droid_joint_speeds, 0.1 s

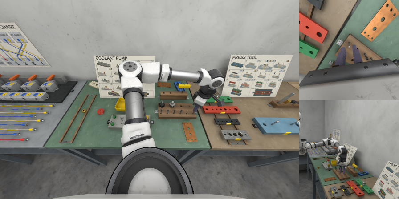R joints -18 102 93 111 80 83 39, 609 -282 81, 0 0 -100, -76 65 0, 22. Torso joints 637. Base. Head 0 49. Camera 248 0 576, 66 0 -75, 0 -100 0

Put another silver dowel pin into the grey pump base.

[0.03, -0.05, 0.09, 0.00, 0.08, -0.06, -0.02, 0.80, 0.000, 0.000, 0.000, 0.00, 0.00, 0.00]
